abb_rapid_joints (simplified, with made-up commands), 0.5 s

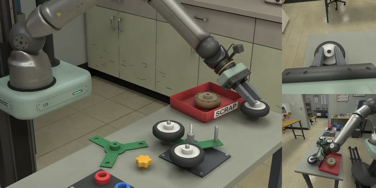R joints -34 50 5 86 -100 32 -59, 694 364 68, 82 2 -58, 3 -100 0, 27. Torso joints 452. Camera 1283 -805 662, -61 67 -42, 74 67 0
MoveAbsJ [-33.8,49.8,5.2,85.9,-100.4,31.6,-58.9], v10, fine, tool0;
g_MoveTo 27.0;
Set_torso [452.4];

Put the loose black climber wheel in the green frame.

MoveAbsJ [-30.8,41.4,5.7,88.9,-88.9,34.9,-68.8], v200, fine, tool0;
g_MoveTo 0.1;
